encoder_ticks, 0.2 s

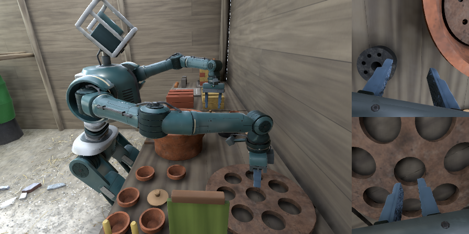R joints 88 34 -95 48 -90 79 -151, 632 -340 86, 9 -3 -100, 26 97 0, 24. L joints 105 30 -102 80 111 -82 124, 526 120 188, -3 -16 -99, -97 24 -1, 56. Torso joints 299. Base. Camera 429 -852 527, -10 92 -38, 99 9 -5
3048,2434,967,2590,1026,2952,331,24,3238,2388,889,2961,3308,1113,3463,56,299,0,0,2048

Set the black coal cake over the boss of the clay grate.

3048,2434,967,2590,1026,2952,331,24,3198,2353,863,2871,3256,1119,3401,56,299,0,0,2048
